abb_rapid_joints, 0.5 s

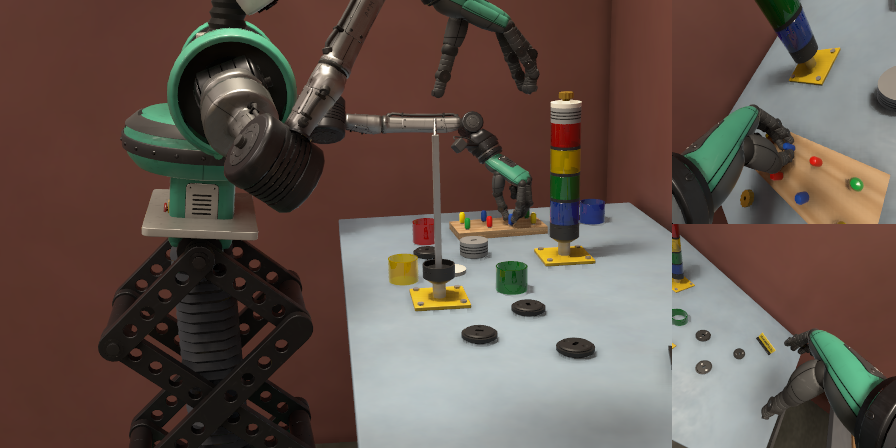R joints 24 75 33 120 83 -107 22, 379 -400 425, 0 0 -100, 100 0 0, 96, tips 15 -12 123, 21 106 124, 4 106 125, -13 107 122, -28 104 102. L joints 58 38 -45 56 79 -57 -41, 645 295 42, 0 0 -100, -77 64 1, 5, tips 15 -35 124, 24 -56 126, 6 -54 125, -10 -40 64, -21 -39 57. Torso joints 237. Base. Camera 41 -1572 580, 11 96 -27, 99 -13 -6
T_ROB_R: MoveAbsJ [24.5,75.0,32.7,120.0,83.4,-107.1,22.3], vmax, fine, tool0;
T_ROB_R: g_MoveTo 96.0;
T_ROB_R: Set_thumb [14.9,-12.1,123.0];
T_ROB_R: Set_index [21.1,105.7,124.2];
T_ROB_R: Set_middle [4.0,106.3,125.3];
T_ROB_R: Set_ring [-12.5,106.7,121.6];
T_ROB_R: Set_little [-28.2,104.4,102.2];
T_ROB_L: MoveAbsJ [58.0,38.3,-45.3,55.8,79.0,-56.6,-41.3], vmax, fine, tool0;
T_ROB_L: g_MoveTo 5.0;
T_ROB_L: Set_thumb [14.8,-35.1,124.2];
T_ROB_L: Set_index [23.6,-55.9,126.0];
T_ROB_L: Set_middle [6.0,-54.4,125.1];
T_ROB_L: Set_ring [-9.9,-39.9,63.7];
T_ROB_L: Set_little [-21.2,-39.2,57.0];
Set_torso [236.7];
Set_base [0.0,0.0,0.0];

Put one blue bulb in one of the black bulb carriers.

T_ROB_R: MoveAbsJ [24.4,74.9,32.7,120.0,83.3,-107.1,22.2], vmax, fine, tool0;
T_ROB_R: Set_thumb [14.9,-12.0,123.1];
T_ROB_R: Set_index [21.1,105.6,124.3];
T_ROB_R: Set_ring [-12.6,106.7,121.6];
T_ROB_L: MoveAbsJ [61.7,43.2,-46.0,69.8,77.3,-63.1,-28.9], vmax, fine, tool0;
T_ROB_L: g_MoveTo 0.0;
T_ROB_L: Set_thumb [15.6,-43.2,122.0];
T_ROB_L: Set_index [22.6,-49.9,124.0];
T_ROB_L: Set_middle [5.6,-51.3,123.9];
T_ROB_L: Set_ring [-9.9,-39.8,59.3];
T_ROB_L: Set_little [-20.0,-40.4,54.0];
